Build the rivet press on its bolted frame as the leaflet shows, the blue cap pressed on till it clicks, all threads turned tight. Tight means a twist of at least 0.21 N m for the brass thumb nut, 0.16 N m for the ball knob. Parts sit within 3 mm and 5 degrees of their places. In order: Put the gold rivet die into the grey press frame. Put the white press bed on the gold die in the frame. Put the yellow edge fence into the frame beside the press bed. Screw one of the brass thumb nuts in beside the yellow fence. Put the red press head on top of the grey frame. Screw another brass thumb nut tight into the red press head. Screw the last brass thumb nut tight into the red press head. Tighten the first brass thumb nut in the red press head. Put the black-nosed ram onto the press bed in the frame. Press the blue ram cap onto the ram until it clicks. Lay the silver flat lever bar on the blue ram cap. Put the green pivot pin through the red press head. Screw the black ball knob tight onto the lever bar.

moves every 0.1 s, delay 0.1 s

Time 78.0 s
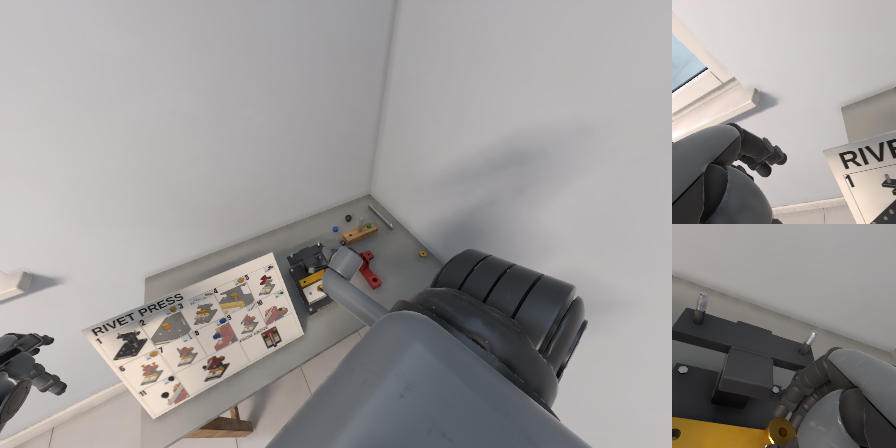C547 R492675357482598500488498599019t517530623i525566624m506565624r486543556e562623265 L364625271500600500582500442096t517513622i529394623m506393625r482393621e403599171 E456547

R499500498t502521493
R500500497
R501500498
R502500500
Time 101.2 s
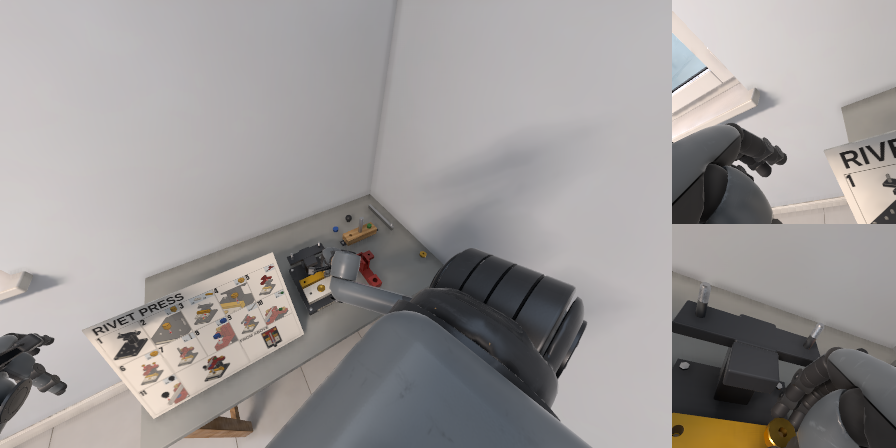C547 R491677356481598499488499599022t517530623i525568625m506567624r487541566e577614284 L365625271500600500582500442096t517513622i529394623m506393625r482393621e404599171 E456547

Rt502517494i499491497m500493497r500500497
R500500501500504500500t503520494i499489497m500491497r500500497
R500500500500522500500t503521493i499488497m500490497r500500497
R500499499500541501500i499489497m500491497r500500497e458527476
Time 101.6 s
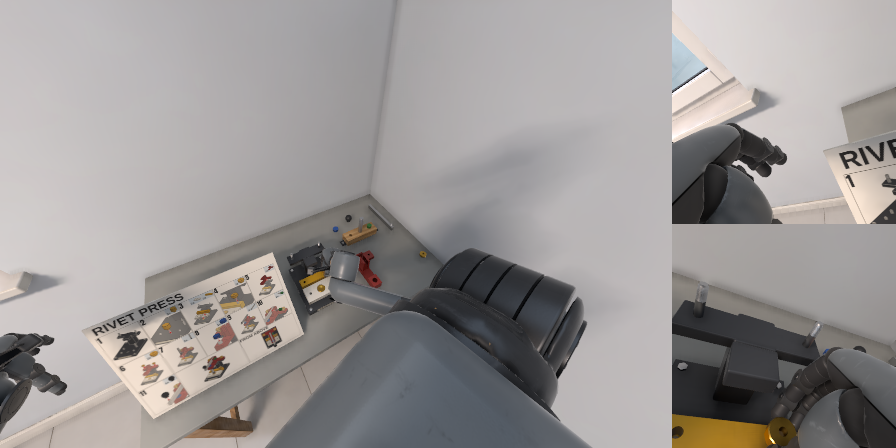C547 R491677356481598500495499600019t517530623i525566624m506565623r487541562e576614283 L364625271500600500582500442096t517513622i529394623m506393625r482393621e403599171 E456547

R499500499500549500500r500500497
R499500499500547500500t502515496i499492498m500494498r500500498
R499499500500530500500t501505499i500498500m500498500r500500501
R500499500500508499500t500499500i500501500m500501500
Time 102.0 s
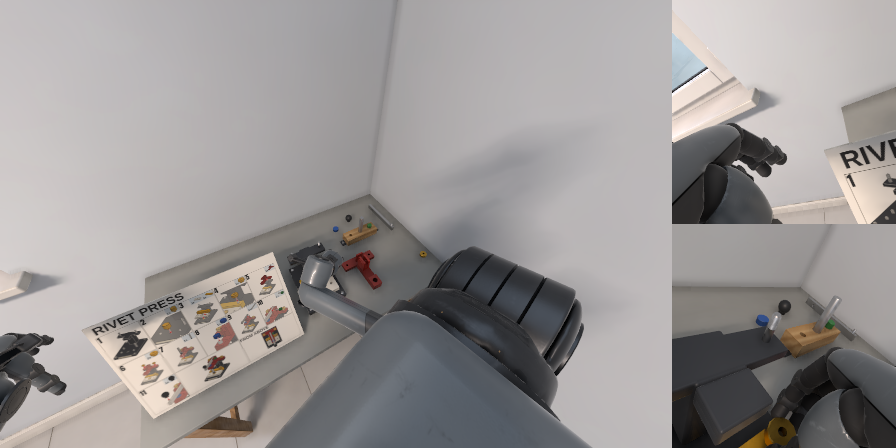C547 R491677356484598512558500581020t517530623i525567625m506566624r487541559e556625274 L365625271500600500582500442096t517513622i529394623m506393625r482393621e404599171 E456547

R501500501500481500500t500499500i500501500m500501500e525493506
R502500501500459500500t500499500i500502500m500502500
R502500501500449500500t500498500i500503500m500502500e559474520
R502500501500450500500t500501500i500497500m500498500r500500506
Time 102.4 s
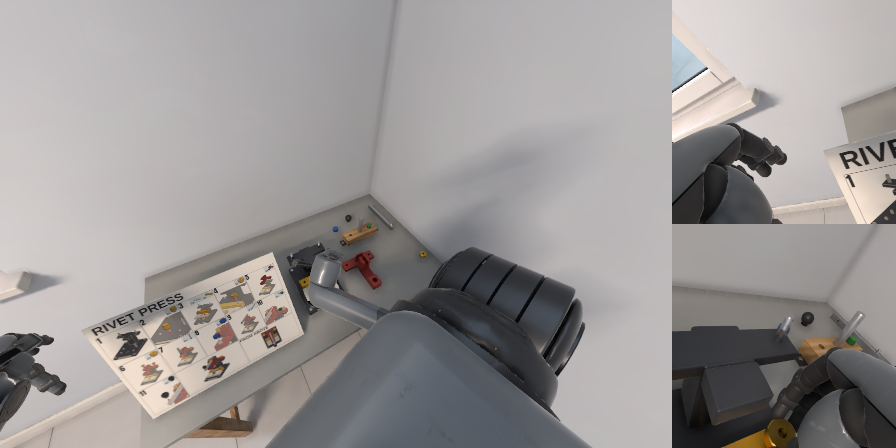C547 R491677356482598506526499597024t517527624i525569625m506568624r487541561e562622276 L364624271500600500582500442096t517513622i529394623m506393625r482393621e403599171 E456547

R501500500500468500500t500506499r500500505
Rt501518495i499490498m500492498r500500502
R499499499t503528490i499486496m500489496r500500497
R499499500500504501500r500500497
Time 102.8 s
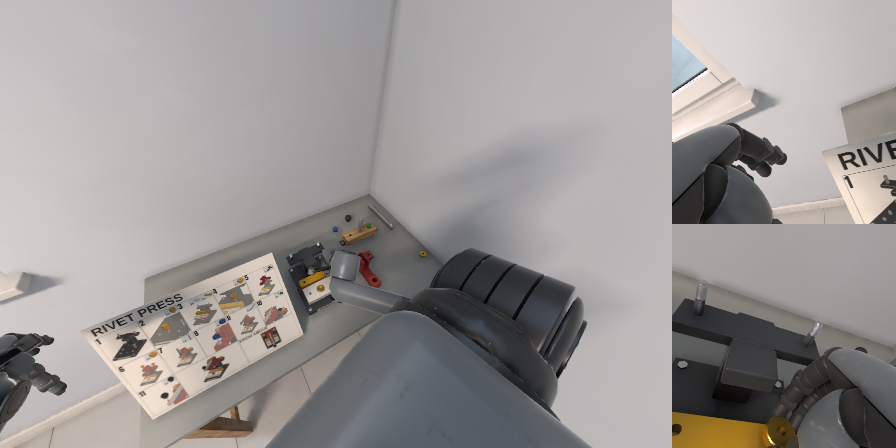C547 R491677356481598499489499599020t516530623i525567625m506565624r487541565e577614283 L364624271500600500582500442096t517513622i529394623m506393625r482393621e403599170 E456547

R499499500500521501500t503522492i499487496r500500497
R499499499500540500500t503517495i499490497m500493497r500500497e458526477
R498499499500549500500t503516496i499491498m500494498
R498499499500548500500t502511497i500494498m500496498
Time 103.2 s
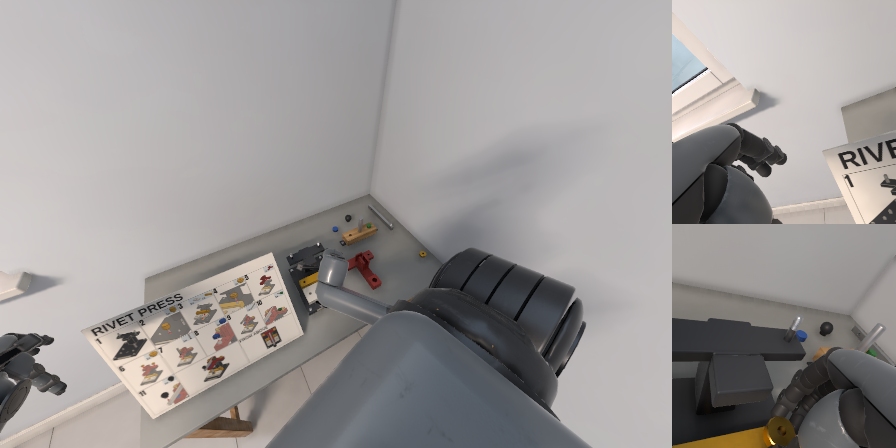C547 R491677356481598506528500596019t516530623i525567625m506565624r487541561e567620277 L364624271500600500582500442096t517513622i529394623m506393625r482393621e403599171 E456547

R498499499500531500500t501504499i500498500m500499500r500500501
R499499500500509499500t500500499i500501500m500501500r500500502
R501499501500481500500t501499500i500501500e524493507
R502500502500459500500t501499500i500502500m500501500
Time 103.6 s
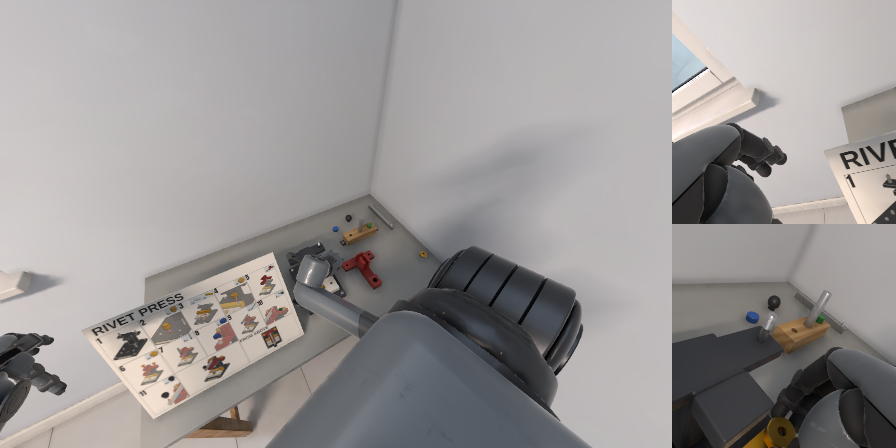C547 R491677356485598511557500582022t515529623i525568625m506567624r487540561e552626273 L365625271500600500582500442096t517513622i529394623m506393625r482393621e404599171 E456547

R502500501500449500500t500498500i500502500m500502500e559475520
R502500501500451500500t501500500i500496499m500501500r500500505
R501500501500469500500t501509498i499494499m500496499r500500504
Rt503520494i499489497m500490497r500500501
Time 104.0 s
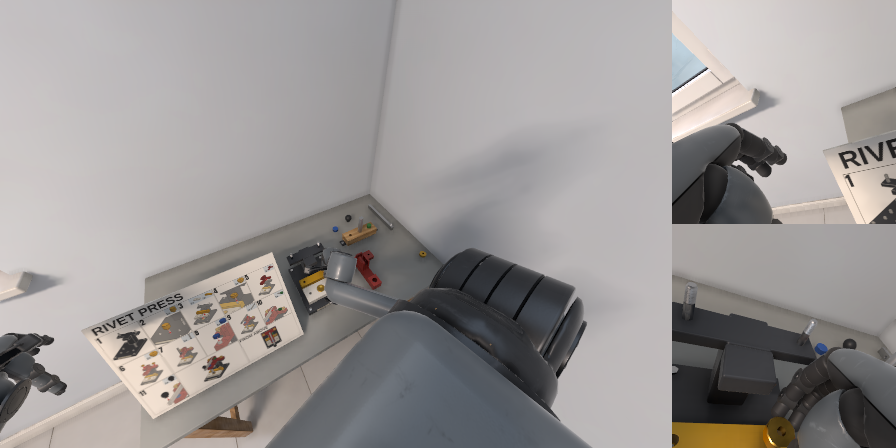C547 R491677356482598499493499600025t516527623i525568625m506568624r487540564e573616281 L364624271500600500582500442096t517513622i529394623m506393625r482393621e403599171 E456547

Rt504531488i499485495m500485494r500500497
R499499499500504501500i499484495m500488495
R499499499500521501500t504524492i499486496m500491496r500500497e480514486
R498499499500540501500t505524492r500500497
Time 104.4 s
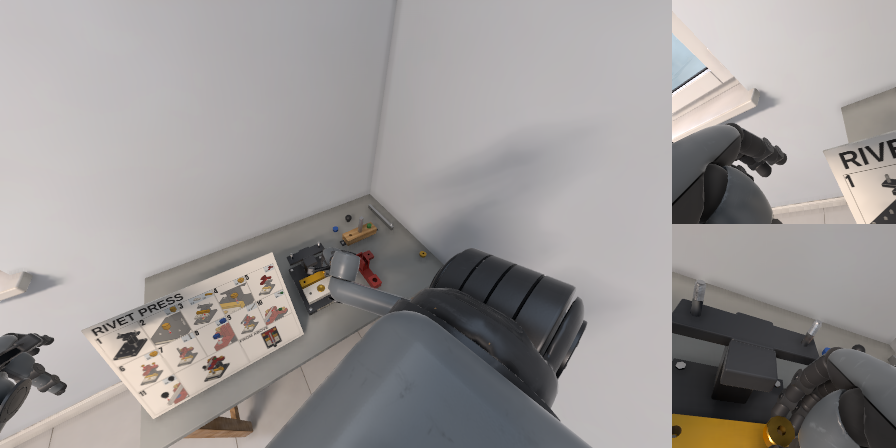C547 R491677356481598500495499600018t515531622i525567624m506564623r487540563e576615282 L364624271500600500582500442096t517513622i529394623m506393625r482393621e403599171 E456547

R498499499500550500500t505521493i499488497m500492497e444527478
R497499499500549500500t503515496i499492498m500495498
R497499500501531499500t501505499i500497500m500498500r500500501
R499499501501509499500t500499500i500500499m500500499
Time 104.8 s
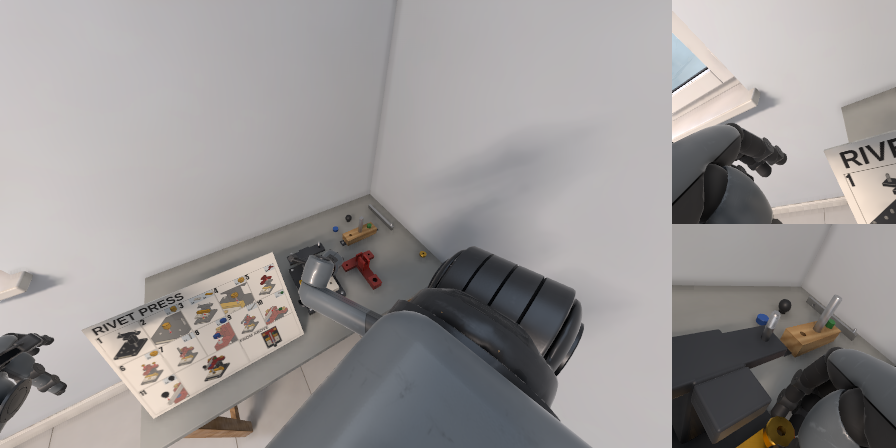C547 R491677356484598511558500582019t515530623i525567625m506565624r487540560e556625274 L365625271500600500582500442096t517513622i529394623m506393625r482393621e404599171 E456547

R501499501500481500500t500499500i500501500m500500499
R501500501500459500500t501499500i500502500m500501500r500500501e549484511
R501500501500450500500t500499500i500503500m500502500
R501500501500451500500t502500500i500497500m500503501r500500505e553470528
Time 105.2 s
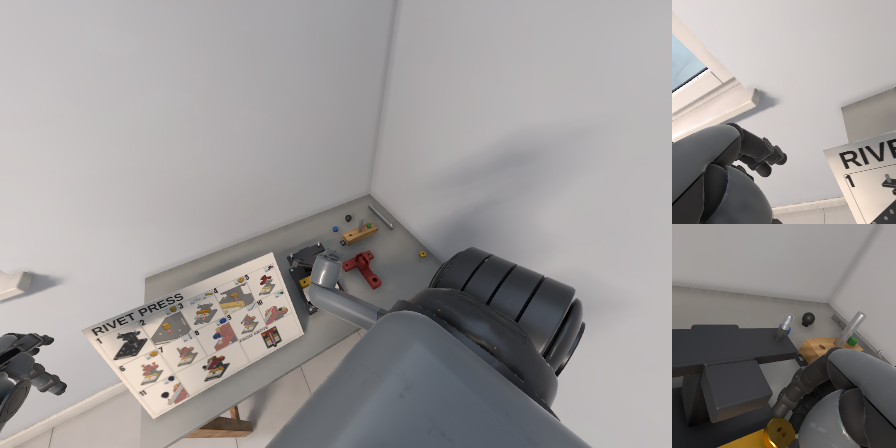C547 R491677356482598506525499597024t515527623i525569625m506566624r487540562e562623275 L364624271500600500582500442096t517513622i529394623m506393625r482393621e403599171 E456547

R501499501500469500500t502505499i500496499m500499500
Rt503518495i499490498m500492498r500500502
R499500499t504530489i499485495m500486495r500500497
R499499499500505500500t504532487i499483495m500486495r500500497
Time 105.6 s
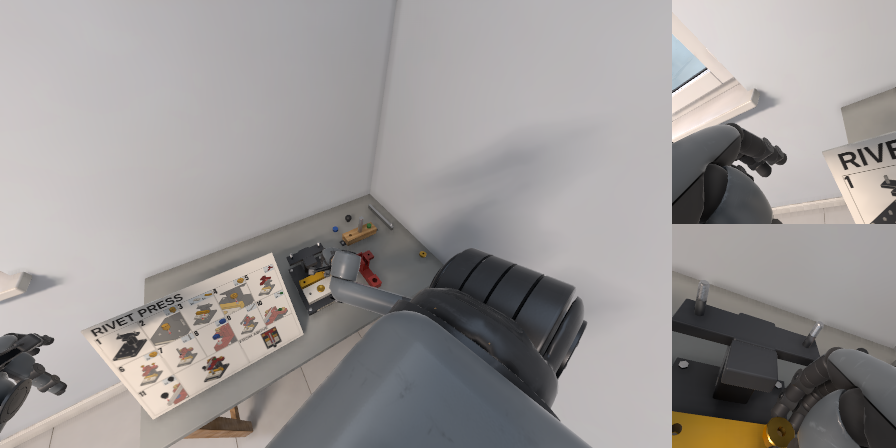C547 R491677356481598499488499599019t516530623i525567624m506564623r487540565e577614283 L364625271500600500582500442096t517513622i529394623m506393625r482393621e403599170 E456547

R499500500500522501500t504526491i499485496m500489496r500500497
R498500500500540501500t505526490i499485495r500500497
R498499499500550500500t505523492i499488497m500492497e444527478
R497500499500549500500t504516495i499492498m500495498e446519492
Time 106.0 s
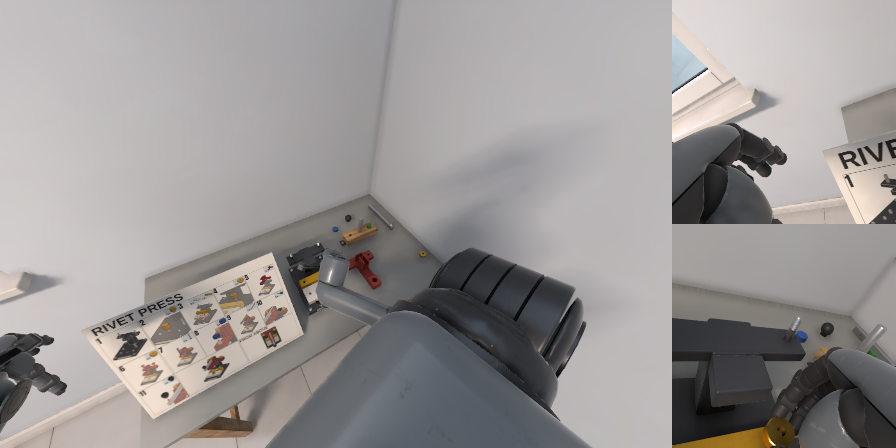C547 R491677356481598506528500596018t515530623i525566624m506564624r487540561e567620276 L364624271500600500582500442096t517513622i529394623m506393625r482393621e403599171 E456547

R498499500500531500500t501505499i500497499m500498499r500500501
R499499500500509499500t500499500i500500499m500499500r500500502
R501500501500482499500t500499500i500501500m500500499e523494506
R501500502500460500500t500498500i500502500m500501500
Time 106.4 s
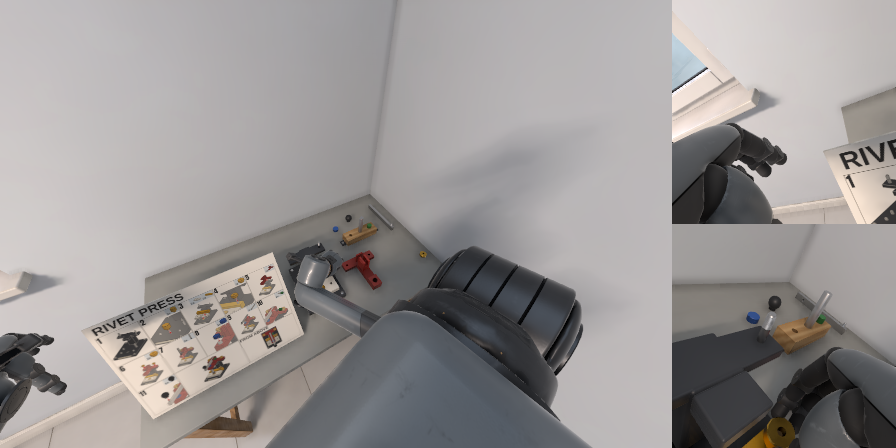C547 R491677356485598511557500582022t514529623i525568624m506566624r487540562e553625274 L365625271500600500582500442096t517513622i529394623m506393625r482393621e404599171 E456547

R501500501500449500500t500498500m500502500e559474520
R501500501500451500500t503500500i500498500m500502501r500500505
R501500501500470500500t503505499m500499500r500500504
R500499500500489501500t504518496i499491498m500493498r500500501
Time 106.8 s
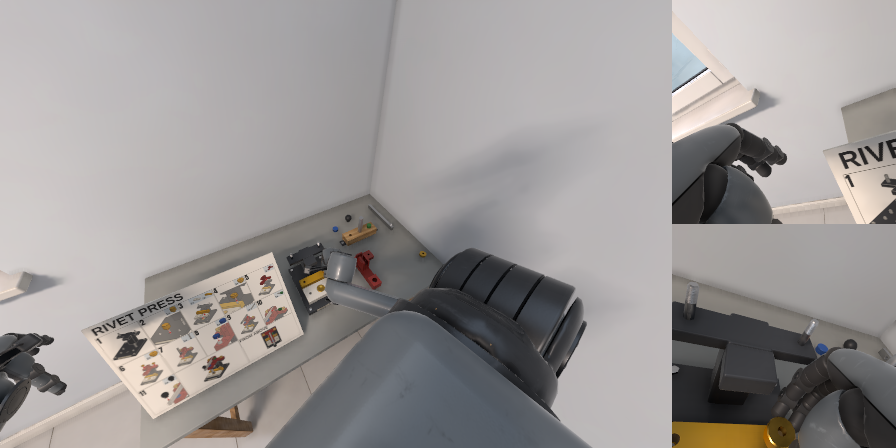C547 R491677356482598500493499600025t515527623i525568625m506567624r487540565e574616282 L364624271500600500582500442096t517513622i529394623m506393625r482393621e403599171 E456547

Rt504530490i499486496m500487495r500500497
R500499500500504500500t504532487i499484494m500486494
R499500500500522500500t504528489i499484495r500500497e478516486
R498500500500541501500t504523492i499487496m500489496r500500497
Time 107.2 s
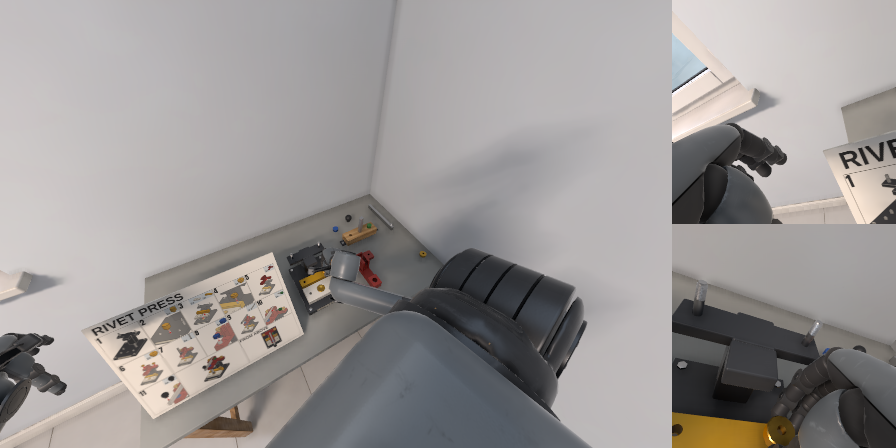C547 R491677356481598500494499600018t515531623i525567624m506564623r487540563e577614283 L364624271500600500582500442096t517513622i529394623m506393625r482393621e403599171 E456547

R498499500500550500500t504516495i499492498m500494498e444528477
R498499500500549500500t503512497i500494499m500496499
R498499500501532500500t501504499i500498500m500498500r500500501
R499499500501509499500t500501500i500501500m500500499
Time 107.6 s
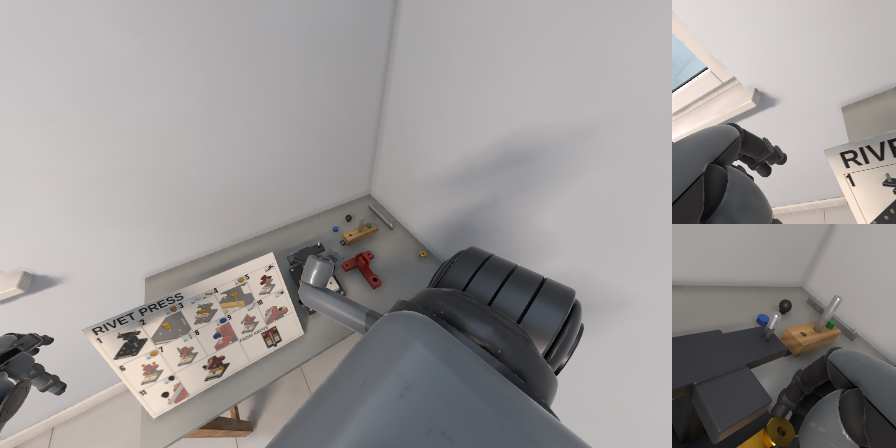C547 R491677356484598511558500582020t515530623i525567625m506565624r487540560e556625275 L365624271500600500582500442096t517513622i529394623m506393625r482393621e404599171 E456547

R501500501500481499500t500499500m500500499e523493506
R502500502500459500500t500499499i500502499m500501499r500500501
R502500502500449500500t500498500i500502500m500502500e559474521
R501500501500451500500t503500500i500497500m500502501r500500505
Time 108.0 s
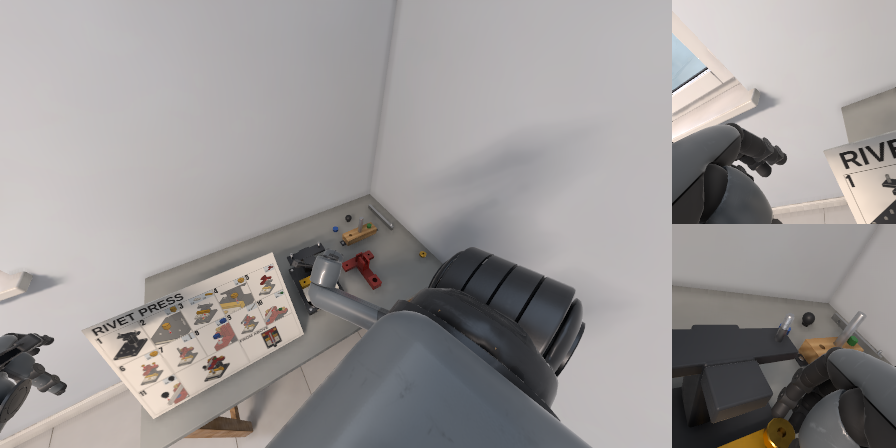C547 R491677356482598506525499597024t514528623i526569624m506567623r487540562e563622276 L364625271500600500582500442096t517513622i529394623m506393625r482393621e403599171 E456547

R501500501500469500500t503499500m500502501
Rt502500500
Rt501506499i500499500m500498500
Rt502519495i500493498m500492497r500500498
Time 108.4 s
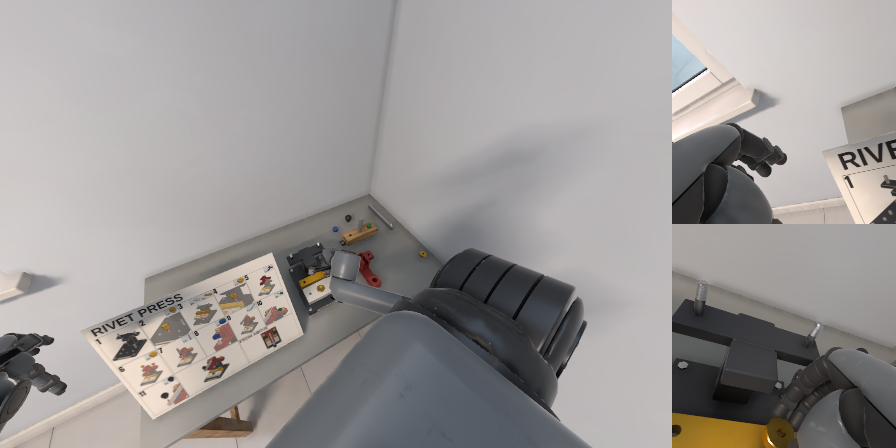C547 R491677356481598499488499599025t517526623i525567625m506568624r487540566e577614283 L364624271500600500582500442096t517513622i529394623m506393625r482393621e403599170 E456547

Rt503531489i499487496m500486495r500500497
Rt504532487i499483494m500486494
R500499500500504500500t504527490i499484495m500488496r500500497
R499499500500521500500t503520494i499488497m500492498r500500497
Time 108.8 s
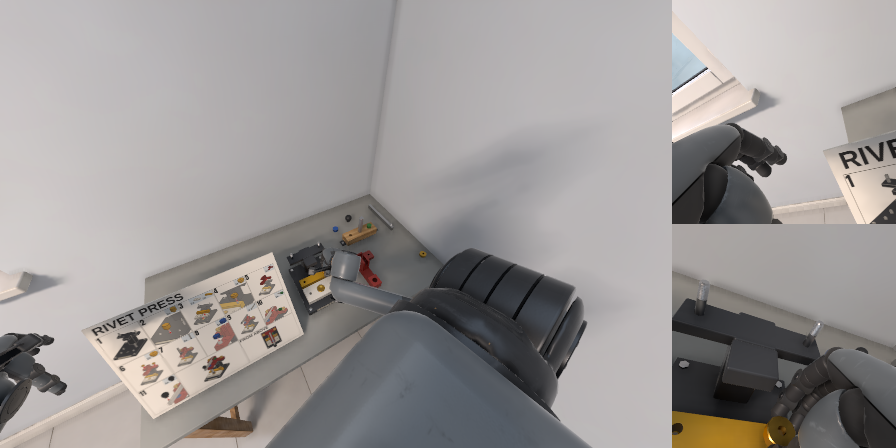C547 R491677356481598499489499599019t516531623i525567624m506565623r487540564e577614283 L364624271500600500582500442096t517513622i529394623m506393625r482393621e403599171 E456547

R498500500500540501500t503515495i499490497m500494498e458526477
R498500499500550500500t503515496i499493498m500496499r500500497
R498499499500549500500t503511497i500495499m500497499
R498499500500531500500t501504500i500498500m500499500r500500501
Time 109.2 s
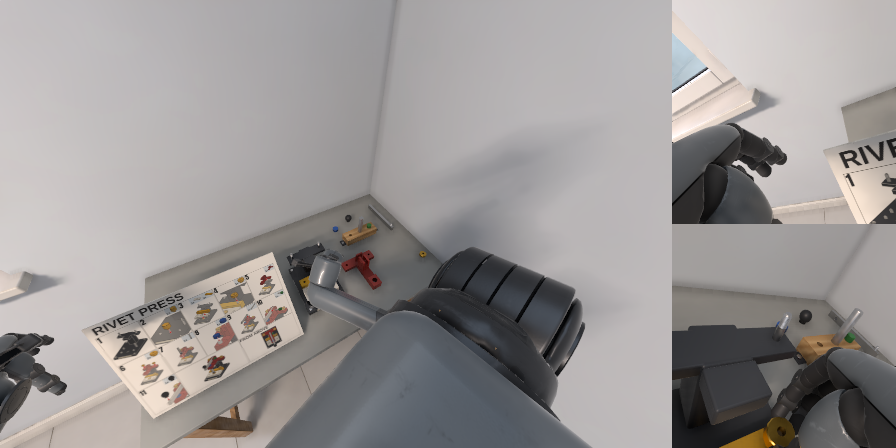C547 R491677356483598509546500589020t515530623i525567624m506565624r487540560e562623276 L365624271500600500582500442096t517513622i529394623m506393625r482393621e403599171 E456547

R499500501500509500500t500499500i500499500m500499500
R501500501500481500500t500499500i500501500m500500499e524493507
R502500501500459500500t500499500i500502500m500501500
R502500501500449500500t500498500i500503500m500502500e559475521
